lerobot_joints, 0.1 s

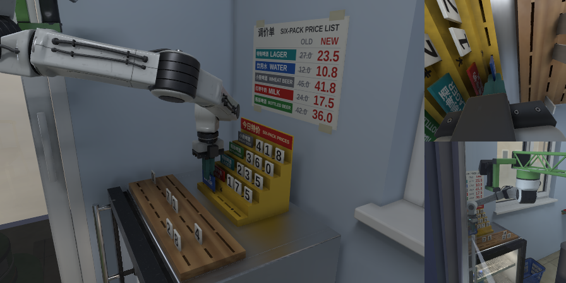R joints 25 81 -112 72 -92 67 -44, 850 127 73, 0 0 -100, -100 -6 0, 4. Torso joints 580. Base. Camera 490 -752 492, 37 88 -30, 92 -40 -1
{"j1.pos": 24.7, "j2.pos": 80.9, "j3.pos": -111.6, "j4.pos": 72.2, "j5.pos": -92.3, "j6.pos": 66.8, "j7.pos": -43.7, "grip.pos": 4, "t1.pos": 579.6, "forward.pos": 0.0, "left.pos": 0.0, "turn_left.pos": 0.0}

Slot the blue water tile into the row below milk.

{"j1.pos": 24.7, "j2.pos": 80.8, "j3.pos": -111.7, "j4.pos": 72.1, "j5.pos": -92.5, "j6.pos": 66.6, "j7.pos": -43.7, "grip.pos": 0, "t1.pos": 579.6, "forward.pos": 0.1, "left.pos": 0.1, "turn_left.pos": 0.0}
